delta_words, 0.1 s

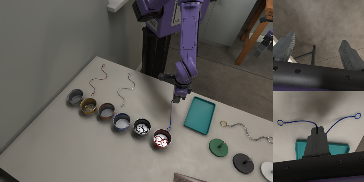R 191 666 448, 0 100 0, 16 0 99, 2. L 643 555 668, 0 100 0, 88 0 48, 94. Camera 753, 0 80 60, 100 0 0

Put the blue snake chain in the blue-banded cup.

R left 1 up 59 away 1 tipaway 0 close 1 L right 0
